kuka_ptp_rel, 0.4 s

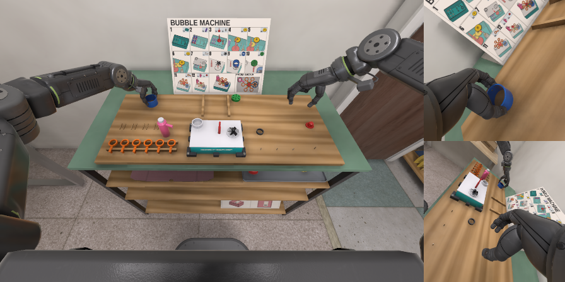R joints 96 63 -96 87 121 -65 -52, 538 -287 160, 0 0 -100, 36 93 0, 44, tips 12 11 104, 20 68 105, 6 68 106, -8 34 55, -18 33 50. L joints 90 39 -111 61 101 -34 0, 687 266 45, 0 -1 -100, -94 35 0, 44, tips 13 -13 105, 20 -69 105, 5 -70 105, -8 -34 52, -17 -33 47. Torso joints 683. Base. Head 0 54. Camera 127 0 522, 58 0 -82, 0 -100 0

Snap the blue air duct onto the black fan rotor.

R: PTP_REL {A1 0.01, A2 0.04, A3 0.00, A4 0.05, A5 -0.01, A6 0.01, A7 0.01}
R: GRIP(43.7)
L: PTP_REL {A1 1.91, A2 0.88, A3 -0.45, A4 2.91, A5 -1.13, A6 -0.93, A7 1.78}
L: GRIP(28.8)
L: SET_middle({middle_x -0.5, middle_y 1.0, middle_z -0.1})
L: SET_ring({ring_x 0.1, ring_y 0.1, ring_z -2.3})
L: SET_little({little_x -0.7, little_y -0.9, little_z -2.8})
